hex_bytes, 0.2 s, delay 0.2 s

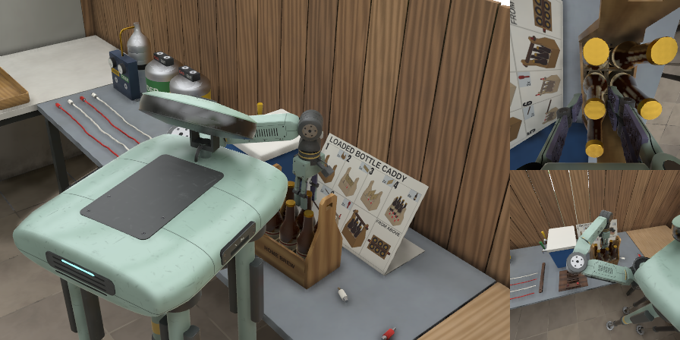R 158 1044 1528, 0 100 0, -73 0 -69, 42. Base. Camera 1261, 0 53 85, 100 0 0

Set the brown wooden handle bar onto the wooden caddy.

8018006F48008008009DC800800800
